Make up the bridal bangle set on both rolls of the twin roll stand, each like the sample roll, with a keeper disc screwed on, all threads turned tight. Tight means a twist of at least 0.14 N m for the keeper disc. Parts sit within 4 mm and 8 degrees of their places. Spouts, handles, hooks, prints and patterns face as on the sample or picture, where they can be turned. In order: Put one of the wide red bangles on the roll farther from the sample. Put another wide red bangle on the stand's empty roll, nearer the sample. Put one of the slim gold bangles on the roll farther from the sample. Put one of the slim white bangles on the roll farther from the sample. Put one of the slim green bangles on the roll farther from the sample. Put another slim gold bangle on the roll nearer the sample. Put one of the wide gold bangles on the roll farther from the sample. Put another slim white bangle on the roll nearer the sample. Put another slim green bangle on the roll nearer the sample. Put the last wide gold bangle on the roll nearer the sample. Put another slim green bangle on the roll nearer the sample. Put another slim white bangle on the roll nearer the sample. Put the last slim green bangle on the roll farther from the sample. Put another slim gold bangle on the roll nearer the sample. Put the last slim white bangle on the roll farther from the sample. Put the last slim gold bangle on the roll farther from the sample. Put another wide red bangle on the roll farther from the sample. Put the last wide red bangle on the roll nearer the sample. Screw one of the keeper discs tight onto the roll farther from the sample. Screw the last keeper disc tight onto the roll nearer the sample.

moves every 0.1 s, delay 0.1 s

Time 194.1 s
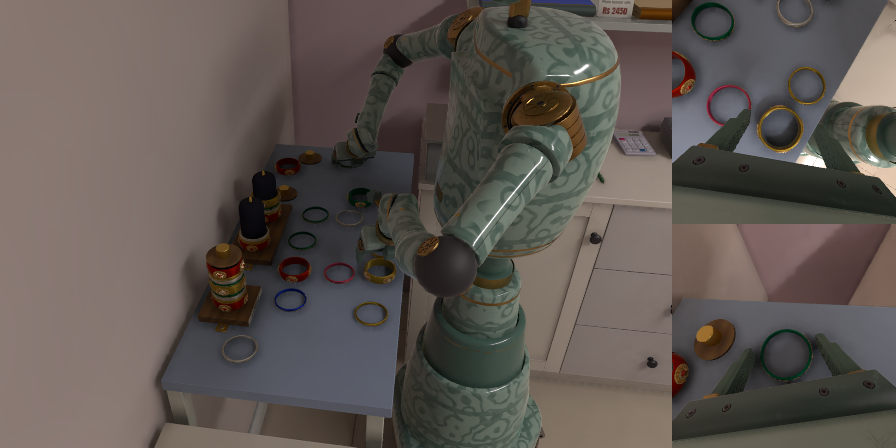C535 R513721643486568572598500519085e548643656 L526711515490587549598500519089e540640419

hold
hold
hold
R500498500
R499492498500500500490
R497485494500499500500
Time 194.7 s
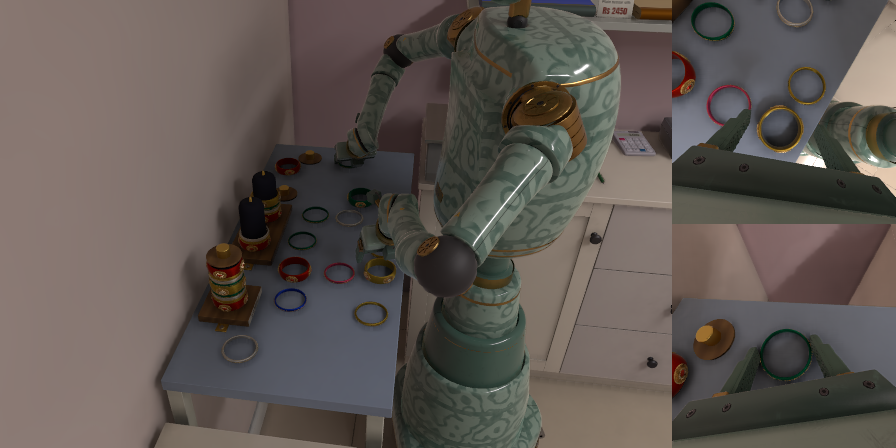C535 R513721642486568572598500519070e548643656 L526711515490587549598500519089e540640419

R493478487500497500500
R488474479500495500500
R482471469500493500500
R478471461500491500500
R475473457500489500500
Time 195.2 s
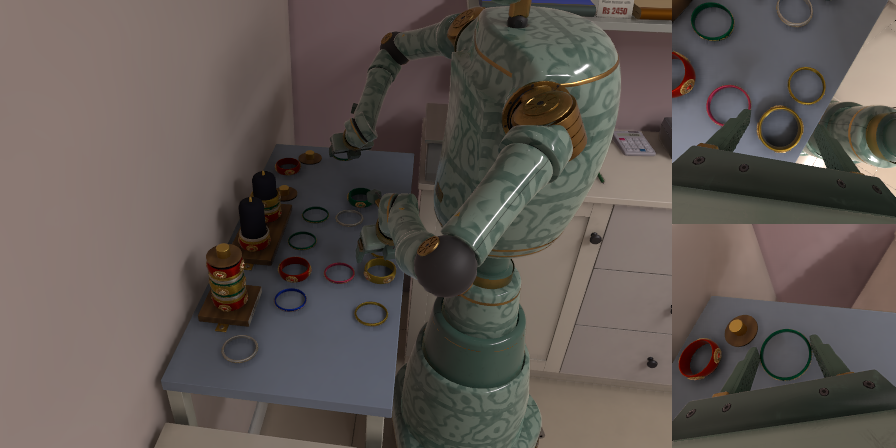C535 R509711636482569571597500525070e544641655 L526711515490587549598500519089e540640419

R474475455500488500500e466493475
R474476454500488500500e460482471
R474477454500487500500e460475468
R474479454500487500500e463473466
R474480454500486500500e470478466
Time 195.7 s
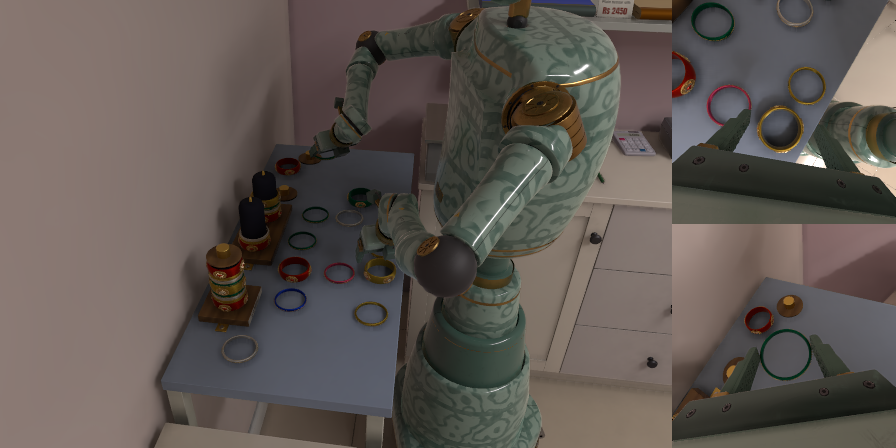C535 R493696610466568564588500547070e526634641 L526711515490587549598500519089e540640419

R474480453500486500500
R474481453500485500500
R473482452499485500500
R473482452499485500500
R473484452500486500500
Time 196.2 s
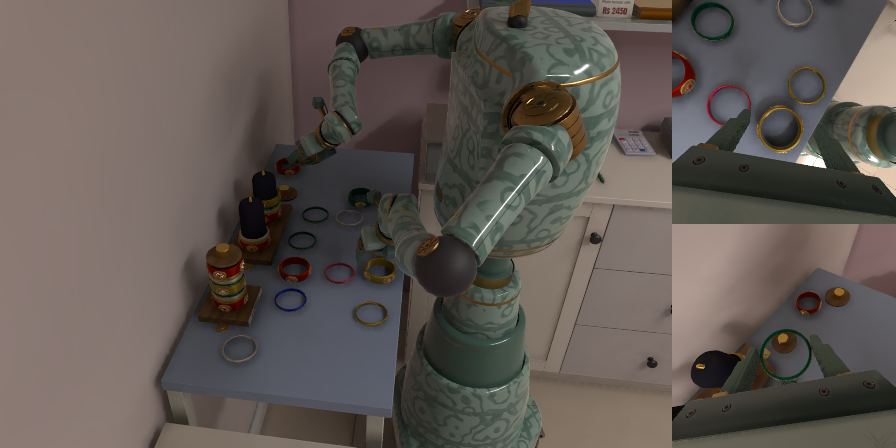C535 R478686585450568554573500568070e513628624 L526711515490587549598500519089e540640419

R473485452500486501500
R473487451499486501500
R473490451499487501500
R472493451499488500500
R473496452499489500500e499511465
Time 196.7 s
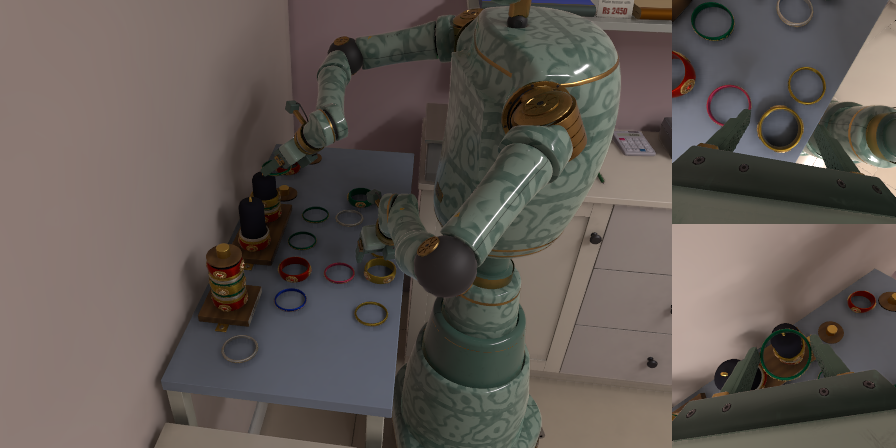C535 R463679559439568540554499584070e508629607 L526711515490587549598500519089e540640419

R477501459499491501500
R482505469499493501500
R488506479500495501500
R493506487
R497504494
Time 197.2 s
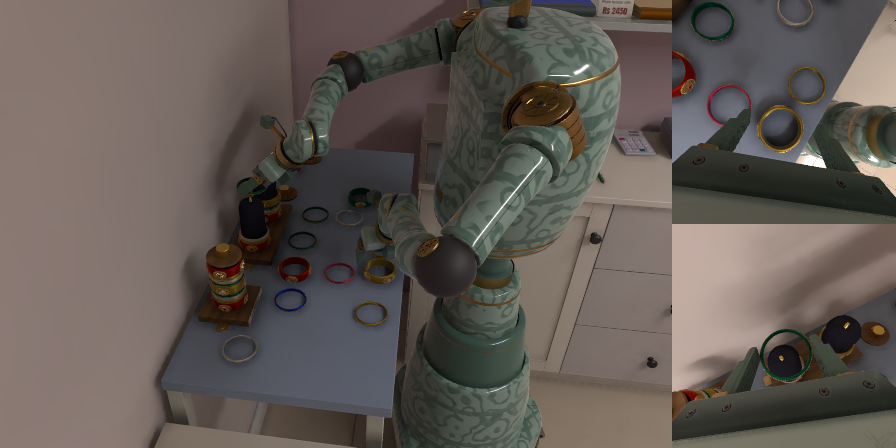C535 R452679539434568531541500591070e508632591 L526711515490587549598500519089e540640419

R499502499
R500501501499499500500
hold
R501499501500500500500
hold
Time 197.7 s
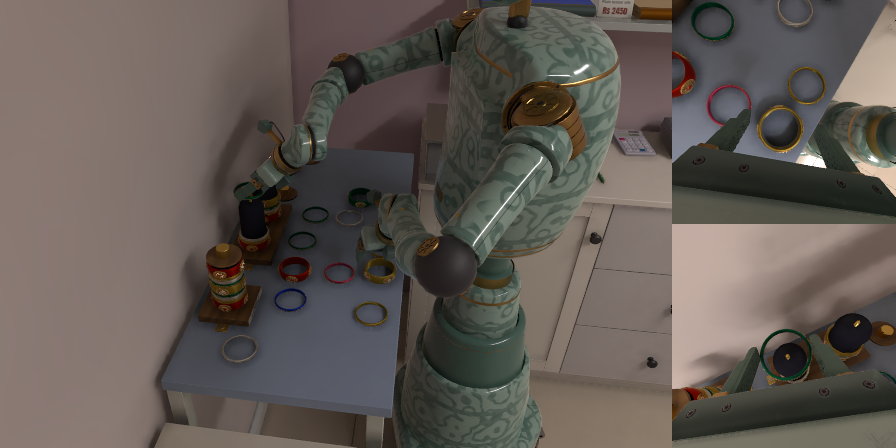C535 R451680537433568529540500592070e508633590 L526711515490587549598500519089e540640419

hold
R500504500 L501503500
R501509500 L501507500
R501514500 L501509500
R501518500 L501508500
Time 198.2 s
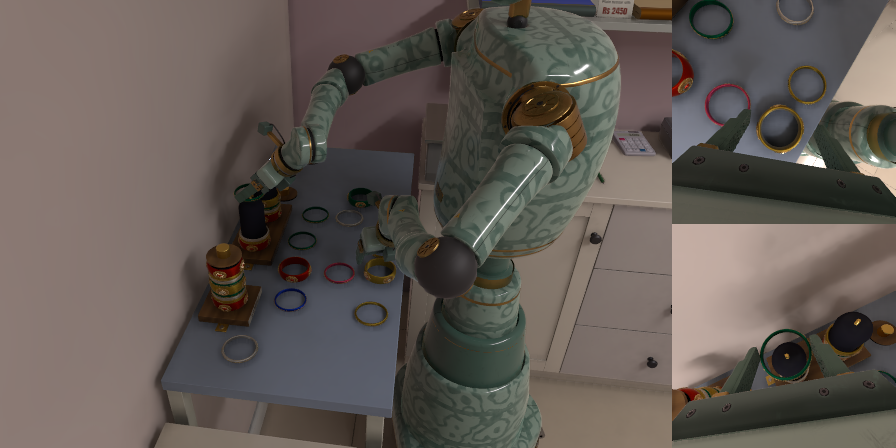C535 R451682537433568530540500591070e508634590 L526712515490587549598500519089e541641419

R501524500 L501508500
R500529500 L501508500
R500530500 L500508500
R501529500500500500500 L500507500
R501526500 L501505500
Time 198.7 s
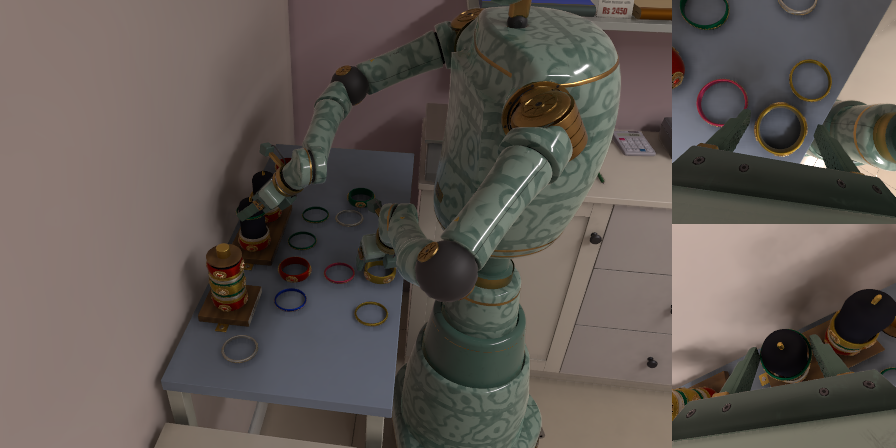C535 R451696537433568530541500591070e511640587 L526717515490587549598500519089e541644420

R501521500 L501504500
R501516500 L500503500
R500510500 L500502500
R500505500 L501501500
R501503500 L501501500
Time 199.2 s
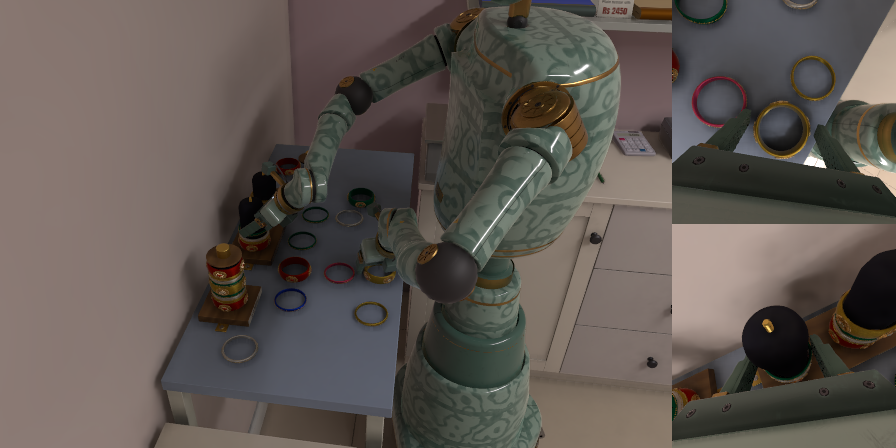C535 R451706537433568530541500591070e513645584 L526719515490587549598500519089e541645421

hold
hold
R500499500500500500515 L500500500500500500479
hold
hold
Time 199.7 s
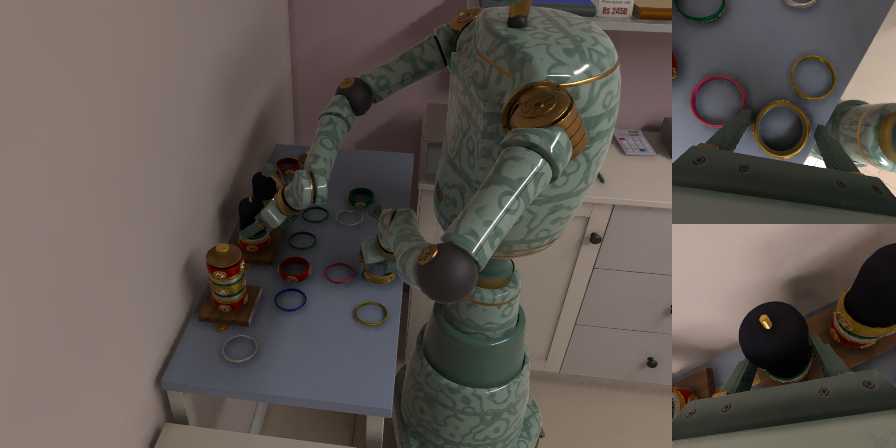C535 R451707537433568530541500591078e513645584 L526719515490587549598500519087e541645421

hold
R501499500
R505494499
R511487497 L500498500500500500490
R518480495499499499500e495492508 L499492500
R524474494499497496500 L497485501
